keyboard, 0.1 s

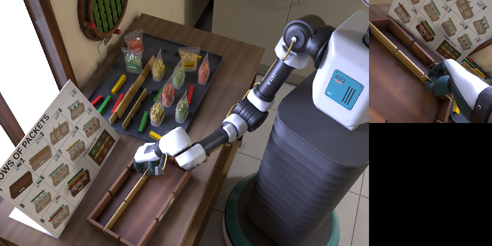R -120 1193 642, 3 100 -8, -95 5 30, 3, tips 18 41 123, 22 61 124, 4 57 121, -10 40 66, -22 39 60. Base. Camera 2044, 0 82 58, 100 0 0

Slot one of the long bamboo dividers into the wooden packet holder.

> r6 z25 thumb -1 -6 0 index 0 4 0 middle 0 4 1
